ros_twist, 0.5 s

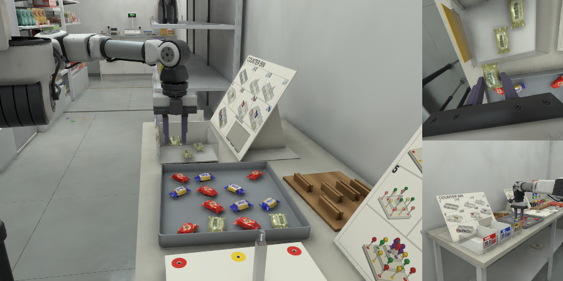R 582 90 940, -1 -1 -100, 96 -28 -1, 35. Base. Camera 274 -707 1247, 44 83 -35, 89 -46 2

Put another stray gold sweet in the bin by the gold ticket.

twist: {linear: {x: 0.060, y: 0.184, z: -0.059}, angular: {x: 0.01, y: 0.00, z: -0.02}}
gripper: {position: 0.031}
cmd_vel: {linear: {x: 0.000, y: 0.000}, angular: {z: 0.000}}
